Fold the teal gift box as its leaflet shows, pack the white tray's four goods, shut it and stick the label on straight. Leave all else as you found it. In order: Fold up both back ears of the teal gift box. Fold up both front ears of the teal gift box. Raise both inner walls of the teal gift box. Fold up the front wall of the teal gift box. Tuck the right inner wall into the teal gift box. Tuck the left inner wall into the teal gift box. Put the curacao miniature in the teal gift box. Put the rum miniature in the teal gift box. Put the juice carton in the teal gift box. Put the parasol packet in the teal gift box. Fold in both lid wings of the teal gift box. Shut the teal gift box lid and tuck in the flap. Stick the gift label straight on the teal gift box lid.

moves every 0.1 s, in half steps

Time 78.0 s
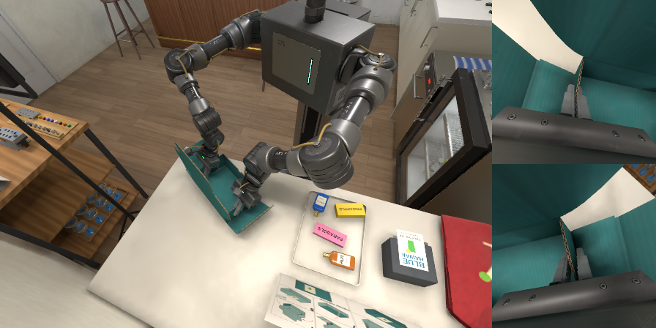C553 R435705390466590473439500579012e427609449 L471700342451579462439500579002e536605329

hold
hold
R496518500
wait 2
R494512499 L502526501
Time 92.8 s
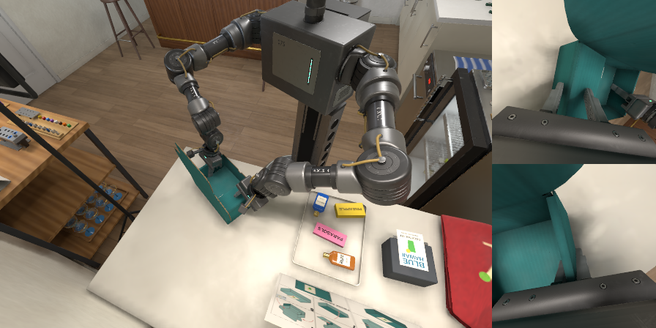C553 R440706393477596482438500578009e427610449 L477689350453586517444456570040e563604317

hold
hold
L499504497
hold
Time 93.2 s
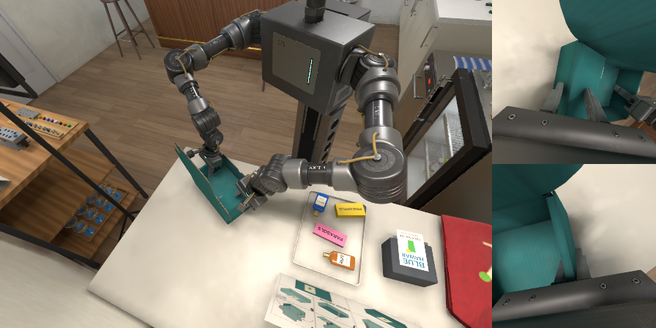C553 R440706393477596482438500578009e427609449 L477690350454587516444457571040e561603317

L499504497499500497500
L499508497492500491500
L498510499480500482500
L497514501472500477500
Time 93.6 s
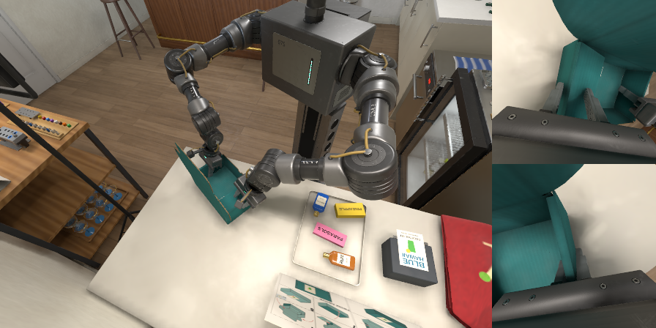C553 R440706393477596482438500578009e427610449 L477690350460591509441468574040e556601319

L497514501467500474500
L498518499468500472500e402470550
L498524496469500473500e404478555
L497538494474500481500
